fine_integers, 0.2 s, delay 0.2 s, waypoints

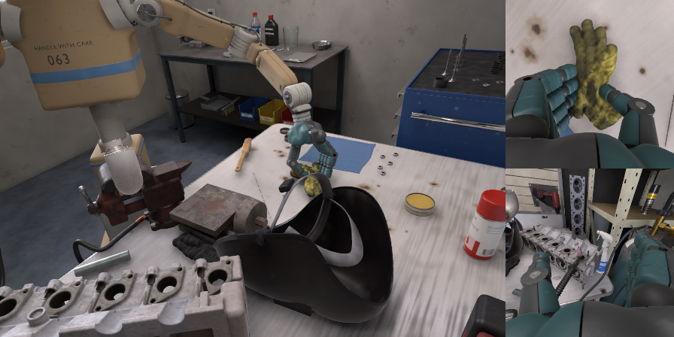R 628 -259 355, 87 48 -14, 49 -87 7, 156, tips 0 -96 181, 43 93 184, 14 93 184, -14 93 184, -43 93 184. L 343 712 48, 34 10 -94, 6 -99 -8, 41, tips 0 33 178, 43 -34 183, 14 -34 183, -14 -34 183, -43 -34 183. Camera 1256 400 673, -84 10 -53, 17 98 -9
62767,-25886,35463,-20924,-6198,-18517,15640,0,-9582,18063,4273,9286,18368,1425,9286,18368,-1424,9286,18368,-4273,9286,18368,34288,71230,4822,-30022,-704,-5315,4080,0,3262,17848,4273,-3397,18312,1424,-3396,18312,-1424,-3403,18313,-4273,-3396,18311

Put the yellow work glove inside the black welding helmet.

62772,-25858,35472,-20908,-6186,-18529,15640,0,-9581,18064,4273,9284,18368,1424,9284,18368,-1424,9284,18368,-4273,9284,18368,35452,69257,11263,-30035,-624,-5340,2244,0,2227,17644,4273,-2666,18209,1424,-2665,18209,-1424,-2671,18210,-4273,-2664,18209
